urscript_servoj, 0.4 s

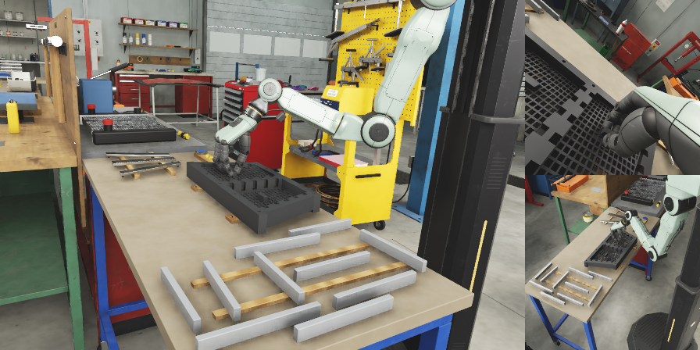R joints 12 10 102 18 -81 -34, 613 -40 66, 0 -6 -100, 92 39 -2, 6, tips 20 43 148, 31 68 149, 8 68 150, -13 52 67. Torso joints 746. Base. Camera 667 1161 398, -12 -95 -28, -99 11 5
servoj([0.2115, 0.1701, 1.7865, 0.3060, -1.4086, -0.5932])
rq_move(241)
set_thumb([0.020, 0.043, 0.148])
set_index([0.031, 0.068, 0.149])
set_middle([0.008, 0.068, 0.150])
set_ring([-0.013, 0.052, 0.067])
set_torso([0.746])
set_base([0.000, 0.000, 0.0000])

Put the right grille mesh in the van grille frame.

servoj([0.2369, 0.1567, 1.7634, 0.3561, -1.3704, -0.6171])
rq_move(255)
set_thumb([0.023, 0.067, 0.139])
set_index([0.029, 0.057, 0.145])
set_middle([0.007, 0.056, 0.144])
